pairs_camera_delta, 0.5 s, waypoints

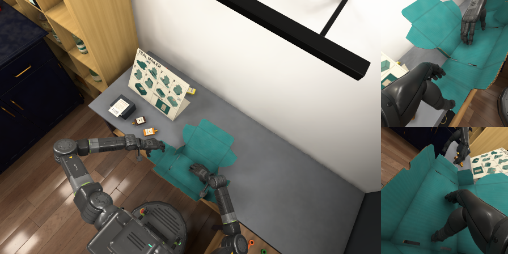R 41 301 1359, -9 38 92, -72 -67 20, 96, tips 15 -13 123, 21 106 124, 4 106 126, -12 107 121, -28 103 103. L -211 160 1363, 6 53 84, -92 35 -16, 73, tips 15 -3 124, 20 -91 125, 4 -91 125, -12 -91 122, -28 -92 108. Base. Camera 1374, 8 -40 -91

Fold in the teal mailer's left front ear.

R: position x=+1 y=+5 z=+4 rotation rx=-1.3 ry=+0.6 rz=-0.4 thumb thumb_x=+0 thumb_y=+0 thumb_z=+0 index index_x=+0 index_y=+0 index_z=+0 middle middle_x=+0 middle_y=-2 middle_z=+0 ring ring_x=+0 ring_y=-1 ring_z=+0 little little_x=+0 little_y=+2 little_z=-1 | L: position x=-67 y=+85 z=-7 rotation rx=+5.6 ry=+8.4 rz=+18.0 thumb thumb_x=+0 thumb_y=+0 thumb_z=+0 index index_x=+0 index_y=+0 index_z=+0 middle middle_x=+0 middle_y=-1 middle_z=+0 ring ring_x=+0 ring_y=+0 ring_z=+0 little little_x=+0 little_y=+0 little_z=+0 | base forward=+0 left=+0 turn_left=+0.0
